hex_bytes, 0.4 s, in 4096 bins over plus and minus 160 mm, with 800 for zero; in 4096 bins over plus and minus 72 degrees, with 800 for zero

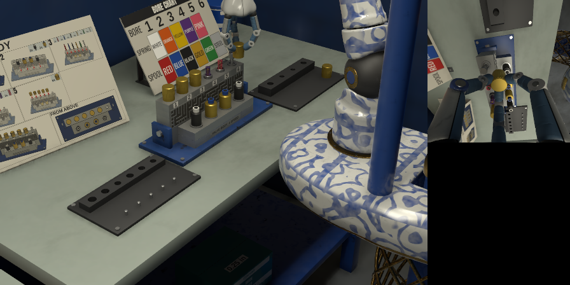R 59 736 1719, 0 100 1, 24 1 -97, 23, tips 0 -19 146, 18 10 146, -16 10 146. Base. Camera 938, 0 52 86, 100 1 0

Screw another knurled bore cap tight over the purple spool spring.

44792C76D8007FC533F09800800800800800800800800800800800800
